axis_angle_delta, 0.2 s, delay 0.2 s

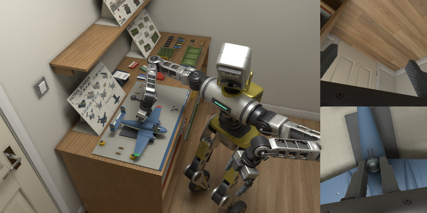R 351 -376 120, 18 -29 -94, -85 -53 0, 20. L 359 281 271, 29 -17 -94, 50 86 0, 110. Base. Camera 951 565 1228, -46 -58 -67, -76 65 -3

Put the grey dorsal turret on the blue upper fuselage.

right position: 0.0 0.0 -0.4; rotation: 0.77 -0.40 0.50 0.1; gripper: 0.0
left position: 0.0 0.0 0.0
base: 0.0 0.0 0.0
